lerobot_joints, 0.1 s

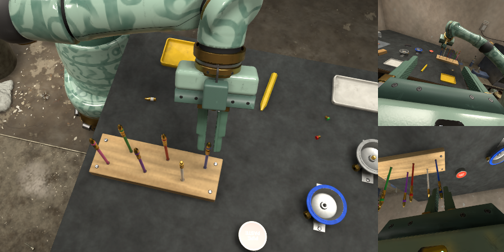R joints 133 3 -98 57 117 -122 134, 733 -99 140, 44 -40 -80, 69 72 1, 14. L joints -48 72 101 141 141 -35 172, 455 260 240, 67 -74 -10, -74 -67 6, 110. Torso joints 104. Camera 861 -238 627, -32 24 -92, 60 80 0
{"right_j1.pos": 133.4, "right_j2.pos": 3.0, "right_j3.pos": -97.6, "right_j4.pos": 56.6, "right_j5.pos": 116.6, "right_j6.pos": -122.3, "right_j7.pos": 134.4, "right_grip.pos": 13, "left_j1.pos": -48.4, "left_j2.pos": 72.3, "left_j3.pos": 101.3, "left_j4.pos": 141.1, "left_j5.pos": 141.3, "left_j6.pos": -35.3, "left_j7.pos": 172.4, "left_grip.pos": 100, "t1.pos": 103.5}

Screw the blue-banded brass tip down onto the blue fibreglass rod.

{"right_j1.pos": 129.8, "right_j2.pos": 15.7, "right_j3.pos": -88.5, "right_j4.pos": 74.5, "right_j5.pos": 105.5, "right_j6.pos": -110.9, "right_j7.pos": 110.8, "right_grip.pos": 20, "left_j1.pos": -48.4, "left_j2.pos": 72.3, "left_j3.pos": 101.2, "left_j4.pos": 141.0, "left_j5.pos": 141.2, "left_j6.pos": -35.3, "left_j7.pos": 172.4, "left_grip.pos": 100, "t1.pos": 103.6}
